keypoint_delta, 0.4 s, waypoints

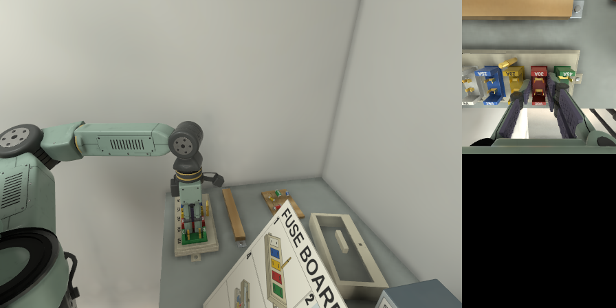R -96 478 515, 0 100 1, 19 1 -98, 29. Base. Camera 524, 1 46 89, 100 -2 0

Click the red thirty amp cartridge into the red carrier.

R508453503 B500500500
